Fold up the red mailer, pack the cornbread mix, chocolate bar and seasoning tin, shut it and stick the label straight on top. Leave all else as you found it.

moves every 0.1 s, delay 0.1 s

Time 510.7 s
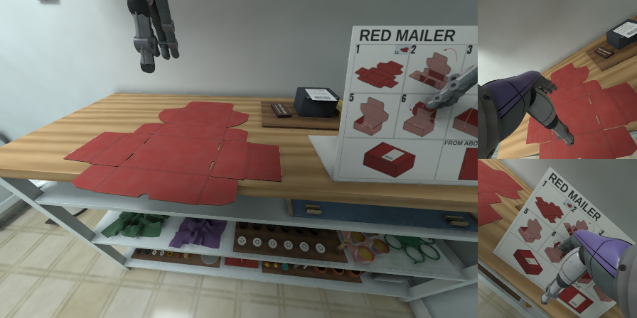C540 R591528311500600500494500600096t515488623i521606624m504606625r487607622e615495217 L470510324500600500506500400096t515512623i521394624m504394625r487393622e408496275 E496540

hold
R500498500 L500498500
R500494500e504501502 L500494499e502501504
R500489499e506498503 L500488499e504499506
R500484499e506493502 L501484499e504494506
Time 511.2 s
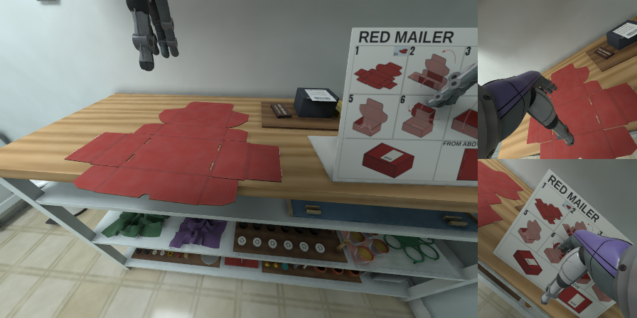C540 R591528311500600500494500600096t515488623i521606624m504606625r487607622e616496217 L470509324500600500506500400096t515512623i521394624m504394625r487393622e409497276 E496540

R500479499e505488503 L500480499e505489504
R500475500e504485503 L500475500e506486503
R500473500501500500500e503483503 L500472500501500500500e507484503
R500474500e502482502 L500474500e506484502
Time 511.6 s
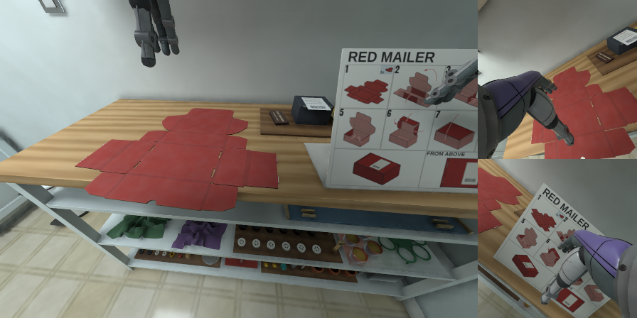C540 R591527313500600500494500600096t515488623i521606624m504606625r487607622e618500221 L470508326500600500506500400096t515512623i521394624m504394625r487393622e411501280 E496540

R500479500e502483502 L500479500e504484501
R500481500e502483502 L500481500e503484500
R500478500e501481502 L500478500e504483500
R500478500e501481502 L500478500e504483500
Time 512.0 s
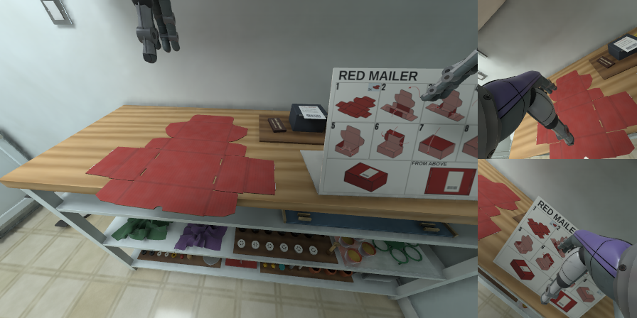C540 R591526315500600501494499600096t515488623i521606624m504606625r487607622e618502224 L469507328500600501506501400096t515512623i521394624m504394625r487393622e413503282 E496540

R500478500e501481502 L500478500e504483500
R500478500e501481502 L500478500e504482500
R500480500e501481501 L500480500e503483500
R500479500e500480501 L500479500e503482500
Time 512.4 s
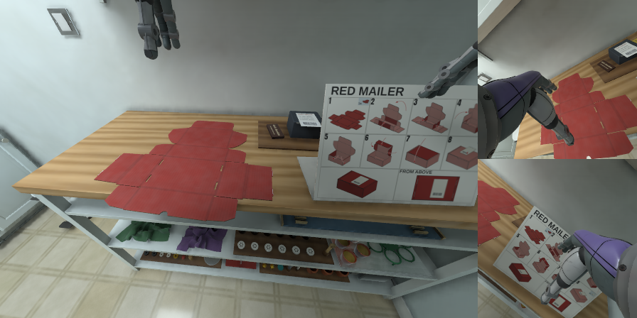C540 R591525317500600501494499600096t515488623i521606624m504606625r487607622e619503226 L469506330500600501506501400096t515512623i521394624m504394625r487393622e414505285 E496540

R500478500e500480501 L500479500e504482500
R500478500e500480501 L500478500e504482500
R500479500e500480500 L500479500e504482500
R500480500e500480500 L500480500e503483499
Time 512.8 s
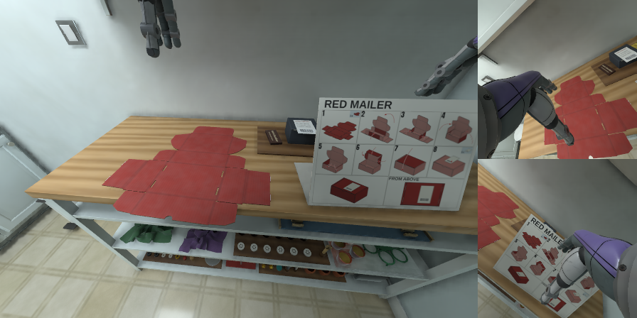C540 R591525319500600501494499600096t515488623i521606624m504606625r487607622e619503229 L469506332500600501506501400096t515512623i521394624m504394625r487393622e416506286 E496540

R500479500e500480500 L500480500e504483499
R500480500e501480500 L500480500e504483499
R500481500e501479500 L500481500e504484499
R500480501e501477500 L500479500e503482498
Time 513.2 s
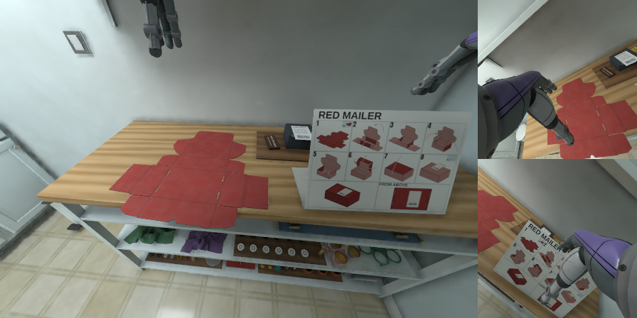C540 R591525321500600501494499600096t515488623i521606624m504606625r487607622e618503231 L469507334500600501506501400096t515512623i521394624m504394625r487393622e417508289 E496540

R500484501e501478500 L500484501e502483497
R500488501e501482500 L500489501e501487497
R500495501499500500500e501491501 L500495502499500500500
R500499501 L500500502
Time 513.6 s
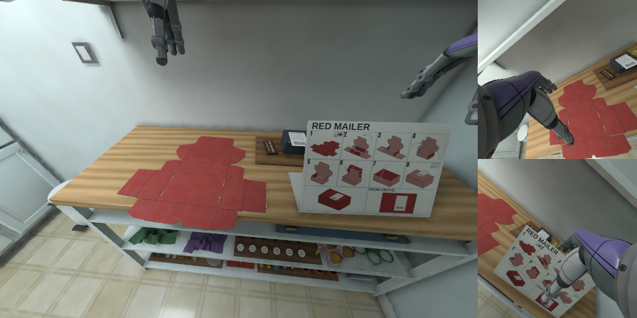C540 R591529325500600501494499600096t515488623i521606624m504606625r487607622e619504234 L469510338500600501506501400096t515512623i521394624m504394625r487393622e417511291 E496540

hold
hold
hold
hold
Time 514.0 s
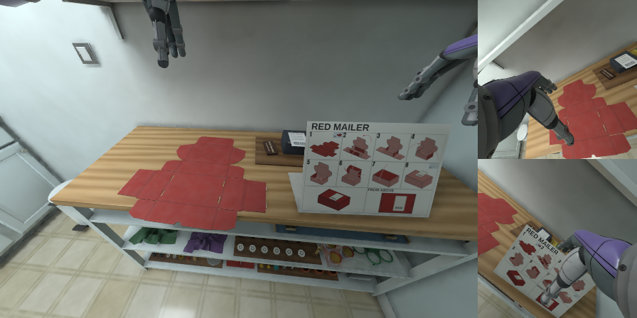C540 R591529325500600500494500600096t515488623i521606624m504606625r487607622e619503235 L469511339500600500506500400096t515512623i521394624m504394625r487393622e418511291 E496540

hold
R500500500 B501502499
B502506499
B504510498
B505513497
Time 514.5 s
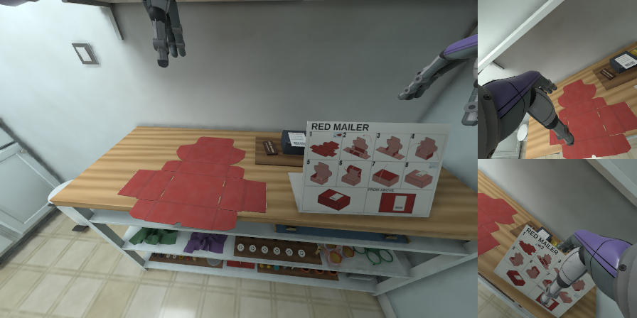C540 R591529325500600500494500600096t515488623i521606624m504606625r487607622e618504235 L469511339500600500506500400096t515512623i521394624m504394625r487393622e417511291 E496540

B506516495
B508520495
B509523494
B510526494
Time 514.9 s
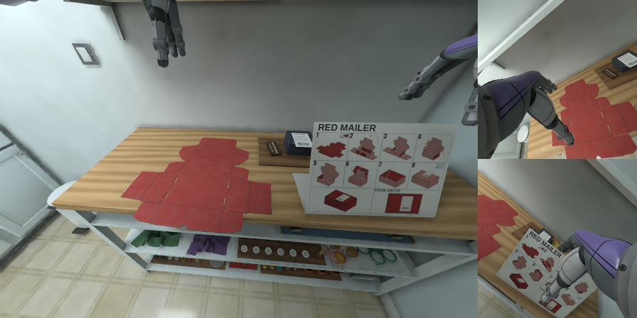C540 R591529325500600500494500600096t515488623i521606624m504606625r487607622e618504235 L469511339500600500506500400096t515512623i521394624m504394625r487393622e417511291 E496540

B511528493
B512531492
B513533491
B514536491
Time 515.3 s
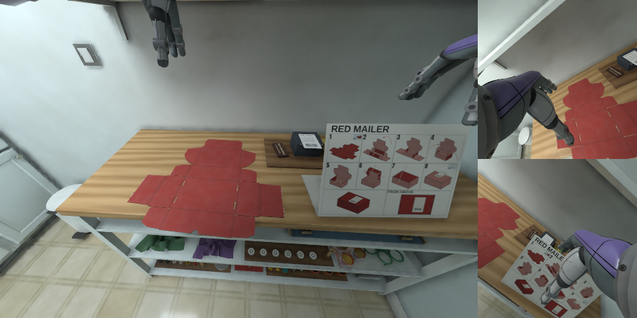C540 R591529325500600500494500600096t515488623i521606624m504606625r487607622e619504235 L469511339500600500506500400096t515512623i521394624m504394625r487393622e418511291 E496540

B514537491
B515538490
B515539490
B515539490
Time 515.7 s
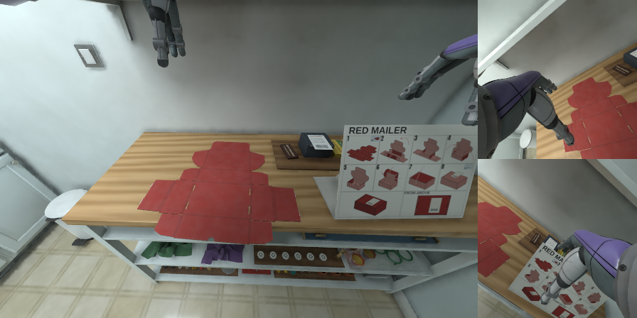C540 R591529325500600500494500600096t515488623i521606624m504606625r487607622e619504235 L469511339500600500506500400096t515512623i521394624m504394625r487393622e418511291 E496540

B515539490
B516540490
B516540490
B515538490
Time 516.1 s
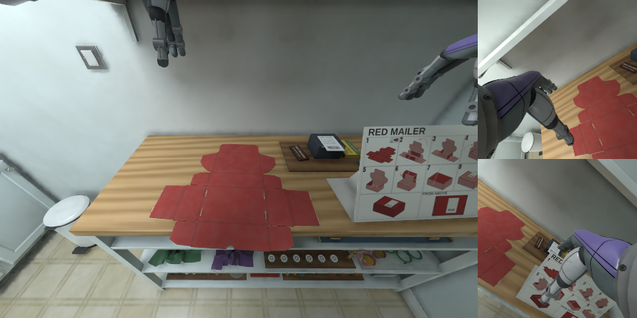C540 R591529325500600500494500600096t515488623i521606624m504606625r487607622e618504235 L469510339500600500506500400096t515512623i521394624m504394625r487393622e417511291 E496540

B515538490
B514536491
B513534491
B512532491
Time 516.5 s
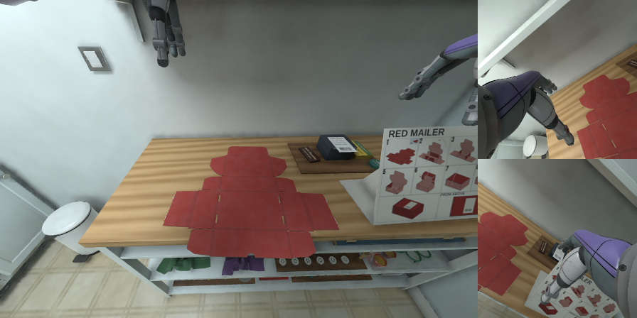C540 R591529325500600500494500600096t515488623i521606624m504606625r487607622e619504235 L469511339500600500506500400096t515512623i521394624m504394625r487393622e418511291 E496540

B512530492
B511528493
B510525494
B509523494
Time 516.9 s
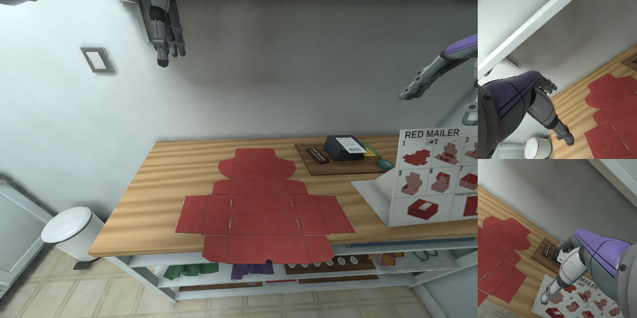C540 R591529325500600500494500600096t515488623i521606624m504606625r487607622e619504235 L469511339500600500506500400096t515512623i521394624m504394625r487393622e418511291 E496540

B507519495
B506516496
B504512497
B503508498
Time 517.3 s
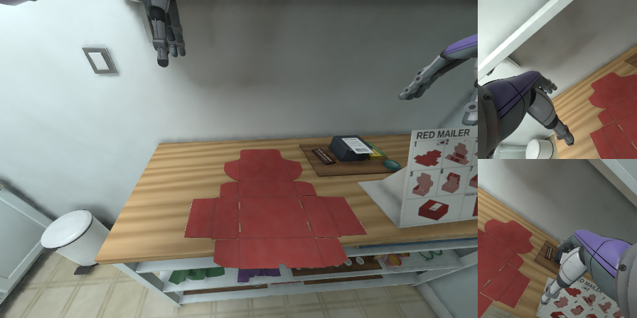C540 R591529325500600500494500600096t515488623i521606624m504606625r487607622e619503235 L469511339500600500506500400096t515512623i521394624m504394625r487393622e418511291 E496540

B502505499
hold
hold
hold
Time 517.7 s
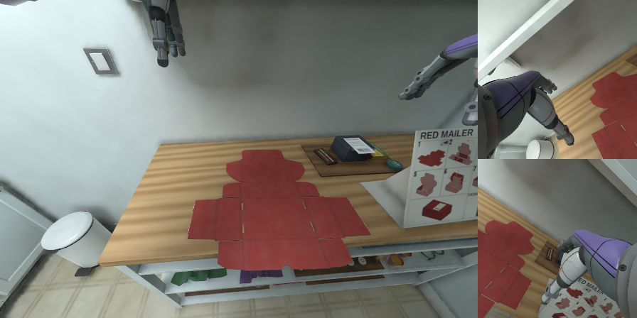C540 R591529325500600500494500600096t515488623i521606624m504606625r487607622e619503235 L469511339500600500506500400096t515512623i521394624m504394625r487393622e418511291 E496540

hold
R500501500
R501505500499499500500
R503512500499498500500
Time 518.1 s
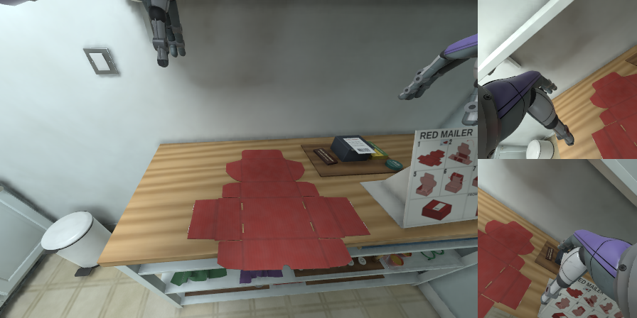C540 R591529325500600500494500600096t515488623i521606624m504606625r487607622e619504235 L469511339500600500506500400096t515512623i521394624m504394625r487393622e418511291 E496540

R505519500498496500500e507520504
R505526500497494501500e509529507
R504532501497493501500e509535508
R502538501497491500500e508540509
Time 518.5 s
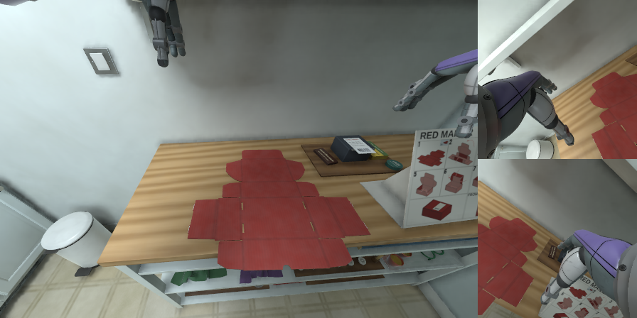C540 R592537325499600497488503599096t515488623i521606624m504606625r487607622e621511237 L469510339500600500506500400096t515512623i521394624m504394625r487393622e418511291 E496540

R497543501497489500500e506545511
R492548501496487501500e503551514 Le500500501
R486550503496486501500e498553518
R479551503497484501500e494556517
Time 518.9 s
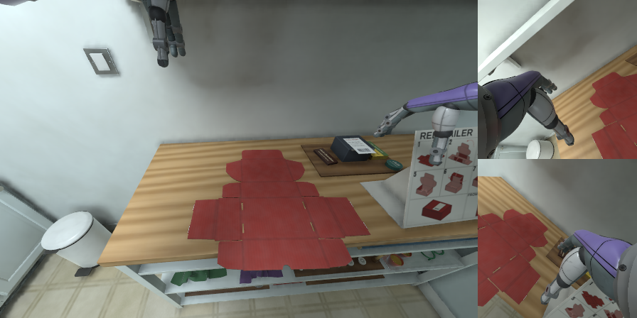C540 R591554325499600492473507596096t515488623i521606624m504606625r487607622e624530241 L469510339500600500506500400096t515512623i521394624m504394625r487393622e418510291 E496540

R471548503499482501500e488555519
R463550503499481501500e482558522
R459542504500481501500e477553523
R454537503501481501500e472550523
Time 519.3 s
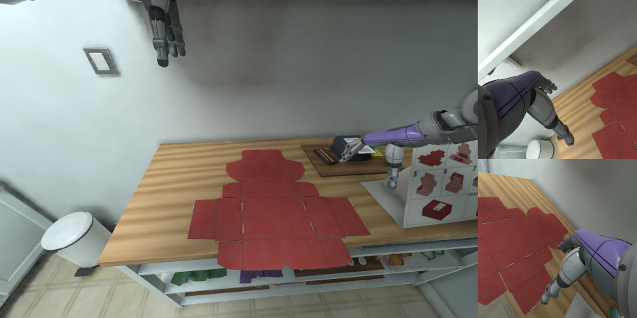C540 R580576327500599489449509586096t515488623i521606624m504606625r487607622e619554250 L469510339500600500506500400096t515512623i521394624m504394625r487393622e417510291 E496540

R450532502502481501500e468547522
R451526502503481501500e467540521
R451521501503482501500e466535519
R455514500504484501500e467529516
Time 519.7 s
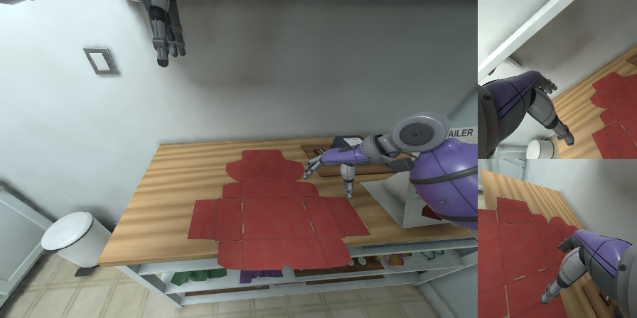C540 R559590328501600492427506568096t515488623i521606624m504606625r487607622e606574259 L469510339500600500506500400096t515512623i521394624m504394625r487393622e418510291 E496540

R458510499504486502500e469525514
R465507499504489501500e474519511
R472504499503491501500e478514509
R479502499502493501500e484509506
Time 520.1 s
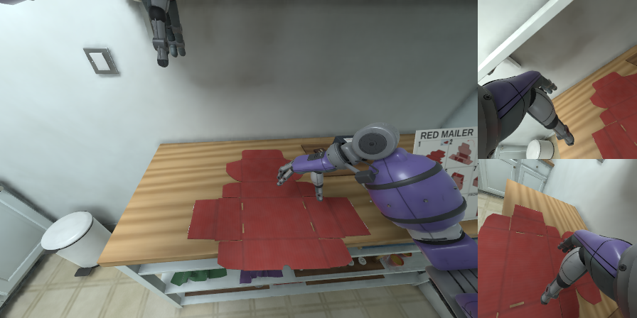C540 R542595329501600498415502552096t515488623i521606624m504606625r487607622e594585265 L469510339500600500506500400096t515512623i521394624m504394625r487393622e418510291 E496540

R489501499501496501500e491505503
R496500500
R499500500
hold
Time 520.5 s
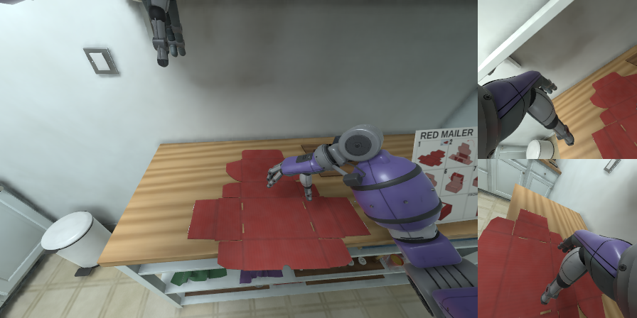C540 R536595328500600500411500546096t515488623i521606624m504606625r487607622e589588267 L469510339500600500506500400096t515512623i521394624m504394625r487393622e418510291 E496540

hold
R500507500t500501500i500499500m500499500r500499500 L496519506501507499500e482508494
R501514500t500505502i500497501m500498500r500497500 L491537511502514499500e468517487
R500519500t500502501i500499501r500498500 L488548513502517499500e465528486
R500519500t500503501i500497501m500496500r500497500 L488548514502517498500
